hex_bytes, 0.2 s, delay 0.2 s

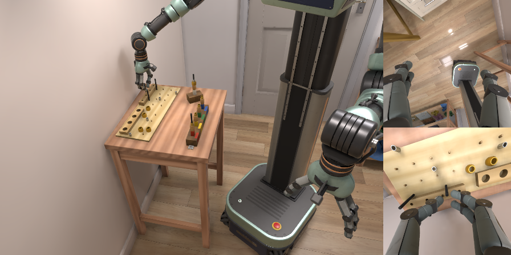R -278 756 1231, -2 100 -4, -50 -5 -87, 13, tips 0 -16 145, 12 15 147, -12 14 147. L 256 581 375, 0 100 0, -72 0 69, 126, tips 0 75 145, 12 -74 147, -12 -74 147. Base. Camera 850, -4 65 76, 100 6 0

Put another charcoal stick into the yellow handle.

7FF80282B7F3802800E54800800800800800800800800800800800800800800800000800800800800800800800800800800800800
